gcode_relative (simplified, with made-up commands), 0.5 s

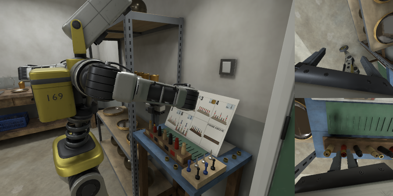R 403 8 96, 0 0 -100, 20 -98 0, 18. L 120 471 144, 0 0 -100, 78 -63 0, 110. Base. Camera -79 -628 482, 54 80 -28, 83 -56 -2

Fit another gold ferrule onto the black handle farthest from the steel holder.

T1 G91 G1 X0.0 Y0.1 Z3.8 A0.0 B0.0 C0.0 S32.6
